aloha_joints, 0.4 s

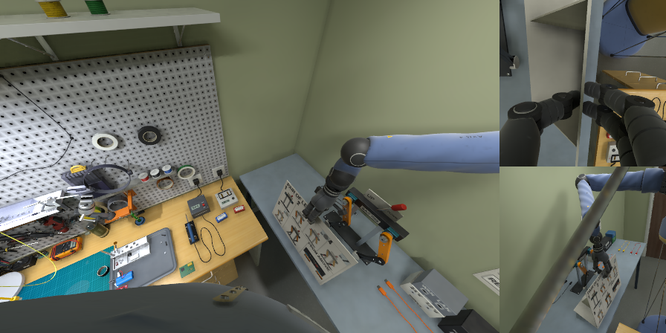R joints 96 38 -116 126 -65 -2 38, 545 -130 272, -11 10 -99, -72 68 14, 0, tips 0 -12 176, 15 9 177, -15 9 177. Torso joints 903. Base. Camera 133 19 959, 65 22 -73, 32 -95 0
[1.679, 0.666, -2.019, 2.198, -1.127, -0.038, 0.659, 0.00, 0.000, -0.012, 0.176, 0.015, 0.009, 0.177, -0.015, 0.009, 0.177, 0.903, 0.000, 0.000, 0.000]

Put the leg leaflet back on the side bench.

[1.670, 0.703, -2.031, 2.130, -1.123, -0.022, 0.558, 0.00, 0.000, -0.007, 0.174, 0.015, 0.004, 0.175, -0.015, 0.004, 0.175, 0.903, 0.000, 0.000, 0.000]
